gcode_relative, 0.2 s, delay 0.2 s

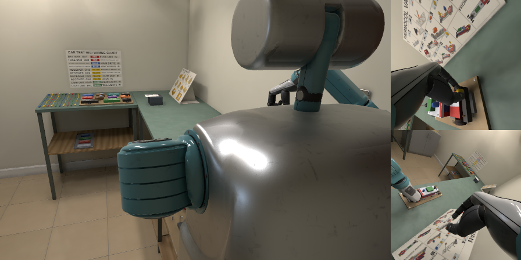R 502 -299 332, 0 1 -100, 95 30 0, 8, tips 16 30 124, 15 63 125, 7 44 75. L 568 -92 52, 31 17 -94, -49 87 -1, 3, tips 16 -33 125, 16 -58 126, 6 -44 67. Base. Camera -263 300 600, 88 -32 -35, -33 -94 4

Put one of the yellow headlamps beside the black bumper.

T1 G91 G1 X0.0 Y0.0 Z0.0 A0.0 B0.0 C0.0 S8.1
T2 G91 G1 X0.0 Y0.0 Z0.0 A0.0 B0.0 C0.0 S8.9
T2 M100 (thumb) 0.2 4.0 0.1
T2 M100 (index) -0.4 -4.2 0.0
T2 M100 (middle) 0.0 -0.1 1.0
